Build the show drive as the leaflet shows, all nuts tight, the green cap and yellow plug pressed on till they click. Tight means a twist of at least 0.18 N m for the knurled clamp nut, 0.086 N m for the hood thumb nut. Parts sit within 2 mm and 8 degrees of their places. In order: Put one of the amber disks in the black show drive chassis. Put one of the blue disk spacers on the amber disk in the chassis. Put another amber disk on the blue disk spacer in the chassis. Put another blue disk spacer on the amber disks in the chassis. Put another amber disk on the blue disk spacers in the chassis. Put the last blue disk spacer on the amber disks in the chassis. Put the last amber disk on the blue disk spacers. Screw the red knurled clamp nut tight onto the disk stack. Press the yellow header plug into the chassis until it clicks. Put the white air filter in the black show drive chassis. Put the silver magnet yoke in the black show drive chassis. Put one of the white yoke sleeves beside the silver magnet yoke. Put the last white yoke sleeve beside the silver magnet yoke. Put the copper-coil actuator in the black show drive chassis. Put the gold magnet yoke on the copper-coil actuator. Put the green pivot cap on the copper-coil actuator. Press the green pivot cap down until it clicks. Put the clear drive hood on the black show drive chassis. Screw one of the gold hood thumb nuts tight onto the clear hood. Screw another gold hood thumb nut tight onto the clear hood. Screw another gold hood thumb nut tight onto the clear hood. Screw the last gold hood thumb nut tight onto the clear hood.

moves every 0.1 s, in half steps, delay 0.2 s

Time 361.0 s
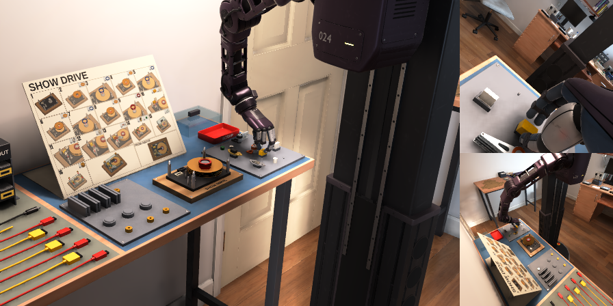C525 R533684655508599493573489433018t513524605i520555605m505554605r492534556l482533550e510585640

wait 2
Rt500505500i500495500m500495500
hold
Rt500505500i500494500m500494500
Rt499500500i500494500m500499500
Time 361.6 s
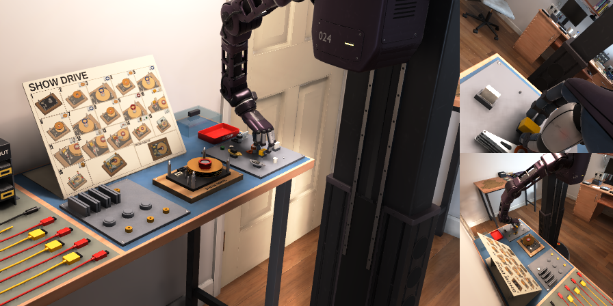C525 R533685655508599493573490433016t513525605i520554605m505553606r492534556l482533550e511586640

Rt500506498i499497499m500497498l500500499
Rt501514495i498495497m500494496r500500498l501500498
Rt502522491i498492496m500491495
Ri498490496m499490496r500500497l501500498
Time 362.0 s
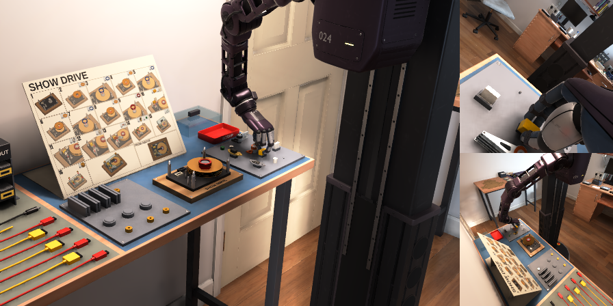C525 R533685655508599493573490433010t513527605i520549606m505550606r492534556l482533550e511585640

Rl501500498
Rr500500498
Rm500490495r500500498l500500498
Rr500500498l500500498
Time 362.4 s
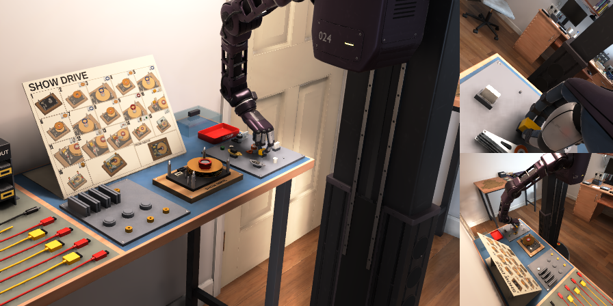C525 R533685655508599493573490433008t513529604i519550605m505550605r492534553l483533548e511586640

hold
Rr500500498l500500498
R500490496
R500476498
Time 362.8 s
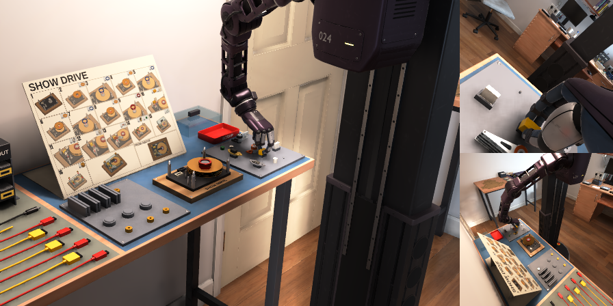C525 R533685655508599493573490433008t513529604i519550605m506550605r492534551l483533545e511586640

R500458496r499501498l500501499
R500438496
R482434482
R452448460
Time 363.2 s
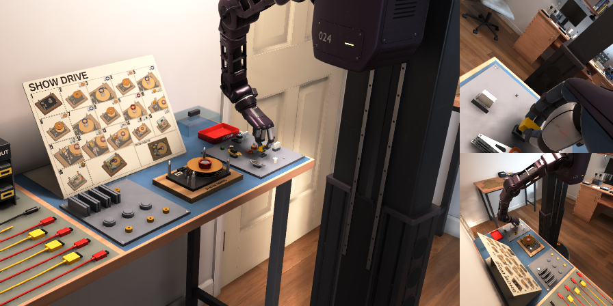C525 R533679655507599493573490433008t513529604i519550605m506550605r492534548l482533544e506577642

R426468440
R414484430
R412494428498498500500
R412498428
